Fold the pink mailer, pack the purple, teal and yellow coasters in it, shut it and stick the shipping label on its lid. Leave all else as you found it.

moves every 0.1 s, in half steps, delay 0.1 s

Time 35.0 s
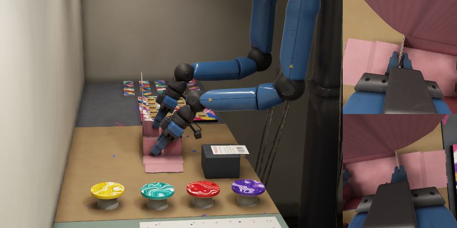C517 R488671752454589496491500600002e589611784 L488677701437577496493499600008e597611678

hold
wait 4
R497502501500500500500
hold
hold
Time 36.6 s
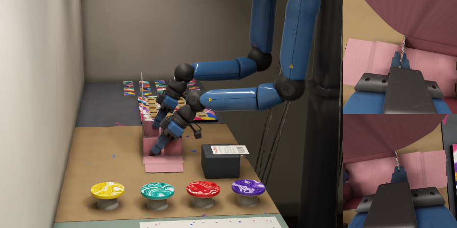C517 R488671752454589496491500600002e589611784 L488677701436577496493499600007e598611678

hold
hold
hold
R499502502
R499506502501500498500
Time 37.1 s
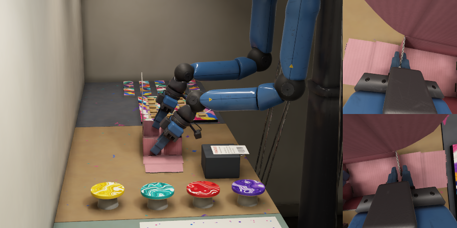C517 R488671752454588496491500600017e589611784 L488677701436577496493499600007e598611678

R500504500502500496500
R500478500
R499452508500500496500 L503510497
R500444537500502485500 L504510491
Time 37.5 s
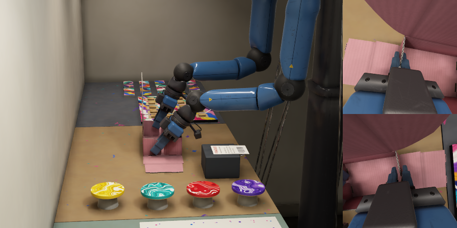C517 R488668752455589496491500600017e589611783 L488677701436577496493499600007e598611678

R500452567501502477491 L505508483
R501478591504502471500 L506508476
R500504604503502467483 L504508476
R499522606503502467500 L501508477
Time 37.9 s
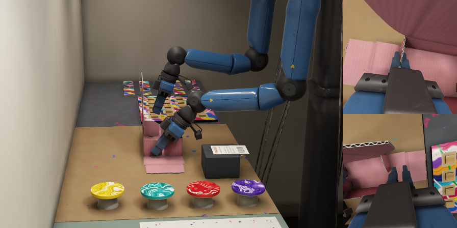C517 R488660768472596498493500600017e582611783 L488677698436577496493499600007e599611677

R500536598503502467500 L502510479
R503560564502502468500
R504578532502502475500
R502570510504500486500 L502512494
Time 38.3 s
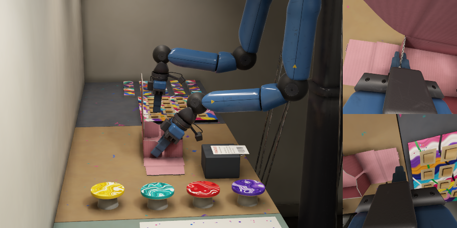C517 R489673786498600499494501600000e570609784 L488677696436577496493500600007e600611677

R502550501502500494500
R502526496
hold
hold
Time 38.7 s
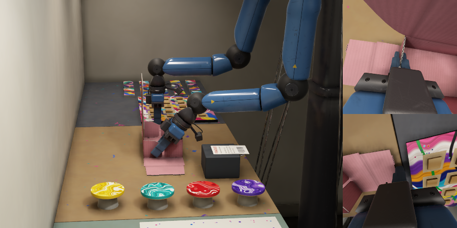C517 R489679786500600500494500600000e568609784 L488677696436577496493499600007e600611677

R498500499
hold
hold
R496500498
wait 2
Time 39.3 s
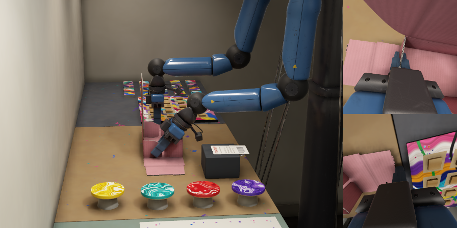C517 R489679786500600500494500600000e568609784 L488677696436577496493499600007e600611677

R498502499
R494508498500498500500
R492512499500496500500
R494508498
R496504494
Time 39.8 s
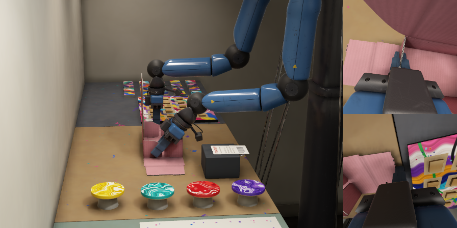C517 R488681786500600500492500600000e567608784 L488677696436577496493499600007e600611677

R498502490
R498500488
R500494489
R500486489
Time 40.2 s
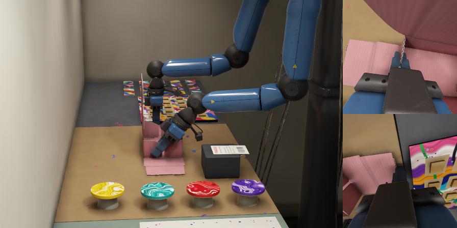C517 R488681785500600500492500600000e567608784 L488677696436577496493500600007e600611677

R500478485
R501472483
R501466477498500504500
R501462472497500512520
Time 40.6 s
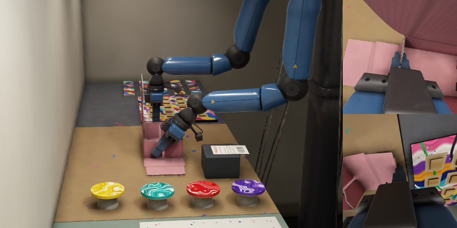C517 R488675783499600501492499600000e569609783 L488677695436577496493499600007e600611677

R501462472492500518500
R502464475484502523540
R502466475475502524540
R502470470468502524540
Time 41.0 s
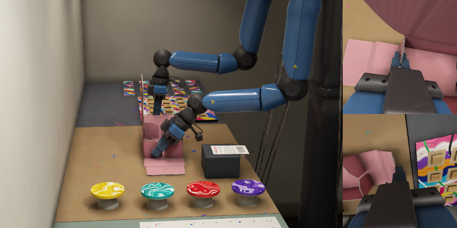C517 R489666777482598490493509599009e579611784 L488677695436577496493499600007e600611677

R502474464464504524540
R503478456461506525540
R503484447460508522527
R501488440462508519500
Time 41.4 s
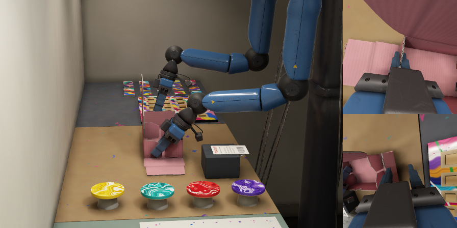C517 R489661769466588468493531595060e590611784 L488677695436577496493499600007e600611677

R503492436465508516500
R504498434470508514497
R501506440477508512500
R499512450485506511488
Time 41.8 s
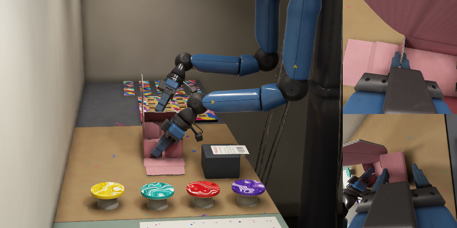C517 R490660756453574451494553585065e598611784 L488677695436577496493499600007e600611677

R500510459490506509500
R500504465497504507489
R500510465499502502500
R496504472
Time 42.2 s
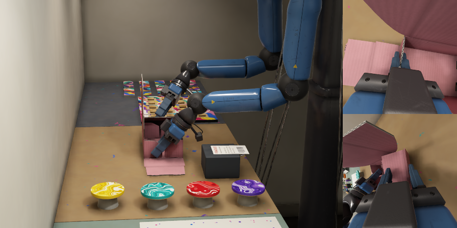C517 R490662746447567449494557582048e600610785 L488677695436577496493499600007e600611677

R498502484
hold
R498502499
hold
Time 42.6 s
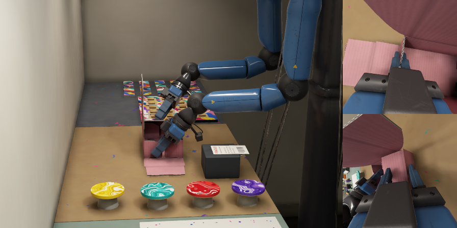C517 R490662744447567449494557582048e600610785 L488677695436577496493499600007e600611677

R499504497504500502500
R497510492519500501500
R495518485537500500500
R493524486544500503500
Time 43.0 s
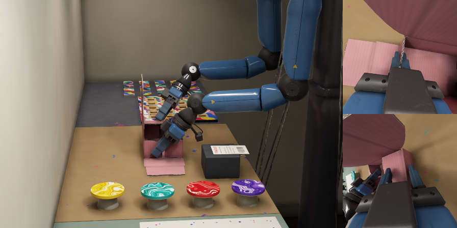C517 R490664742446575462493541591048e599611786 L488677695436577496493499600007e600611677

R490528492546500504497
R489534495544500503500
R490540498540500502500
R487538501536500502492
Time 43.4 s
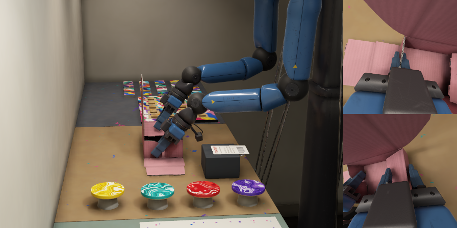C517 R488671741443582488493510599042e592611785 L488677695436577496493499600007e600611677

R486536503528500501490
R488530502515500500500
R491524501504500500489
R492516503
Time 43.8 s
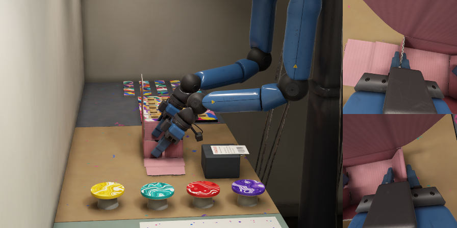C517 R487675743443582496492499600031e588611783 L488677695436577496493499600007e600611677

R494510504498500499490
R492508510500500500490
R489508515503502499490
R491508516504502500490
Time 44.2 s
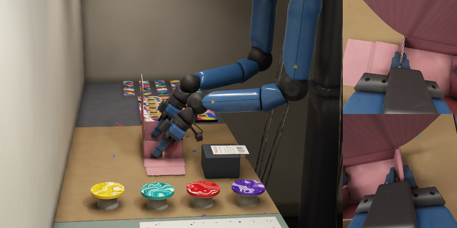C517 R487675743443582494492502600024e589611784 L488677695436577495492499600007e600611677

R493508512504502500490
R493506510504502500490
R494506508504502500491
R495506507504502500492
